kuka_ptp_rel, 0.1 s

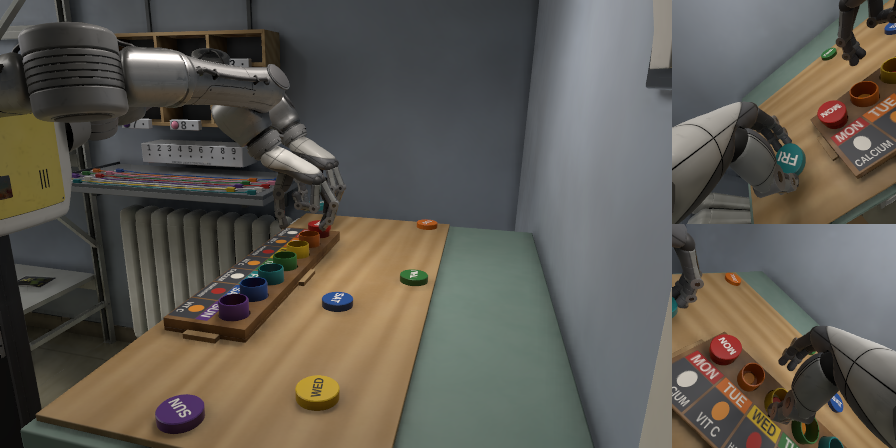R joints 100 14 -79 77 -116 73 -105, 596 209 948, 0 0 -100, 97 24 0, 58, tips 13 14 134, 26 88 136, 7 89 135, -11 43 71. L joints 65 101 -80 134 52 -47 68, 548 411 937, 0 0 -100, -100 0 0, 42, tips 14 -20 134, 26 -78 136, 7 -78 135, -11 -47 60. Torso joints 643. Base. Camera 948 -630 1208, -31 91 -28, 95 32 0

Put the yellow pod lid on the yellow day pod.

R: PTP_REL {A1 -0.75, A2 2.90, A3 -0.17, A4 1.56, A5 0.24, A6 -0.54, A7 -0.68}
R: GRIP(58.0)
L: PTP_REL {A1 3.49, A2 -2.13, A3 -2.36, A4 1.05, A5 -0.59, A6 -2.13, A7 2.14}
L: GRIP(26.7)
